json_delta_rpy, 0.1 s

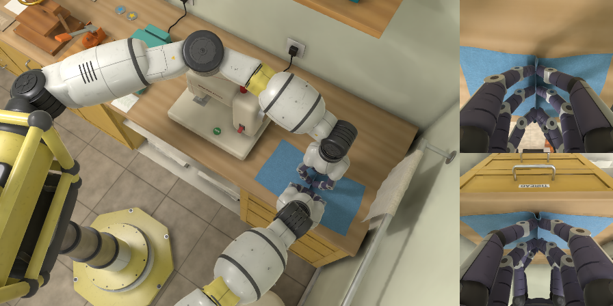R 885 267 838, 21 46 -86, -91 40 -1, 0, tips 29 -8 234, 29 16 233, -29 10 235, -29 -9 235. L 927 372 825, 1 -1 -100, 92 -39 1, 0, tips 30 10 235, 29 -14 235, -29 -14 235, -29 11 235. Camera 694 -113 2112, -8 38 -92, 99 16 -2

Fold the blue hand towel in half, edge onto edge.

{"right": {"position": {"x": 0.0, "y": 0.1, "z": 0.0}}, "left": {"position": {"x": -0.1, "y": 0.1, "z": 0.0}}}
